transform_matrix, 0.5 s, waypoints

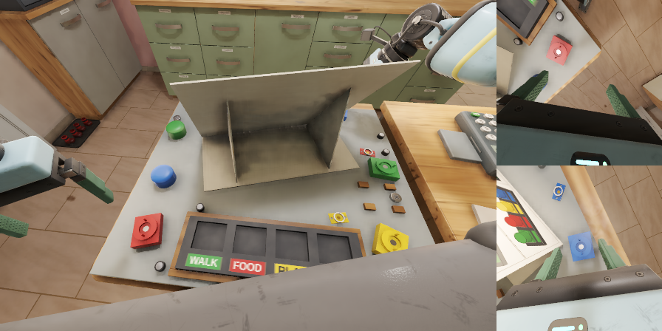R 667 -395 95, 22 39 -89, 87 -48 0, 69. L 357 253 162, 1 -1 -100, -30 95 -1, 110. Base. Head -9 54. Camera 200 -11 439, 58 -9 -81, -16 -99 0
right matrix: 0.433 0.875 0.217 0.667 0.782 -0.484 0.392 -0.395 0.448 0.000 -0.894 0.095; gripper: 0.069
left matrix: -0.954 -0.301 0.010 0.357 -0.301 0.954 -0.010 0.253 -0.006 -0.013 -1.000 0.162; gripper: 0.110
base: 0.000 0.000 0.000
head: -0.157 0.944

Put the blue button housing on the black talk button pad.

right matrix: 0.420 0.875 0.241 0.670 0.755 -0.484 0.443 -0.391 0.504 -0.004 -0.864 0.042
left matrix: -0.954 -0.301 0.010 0.357 -0.301 0.954 -0.010 0.252 -0.006 -0.013 -1.000 0.162
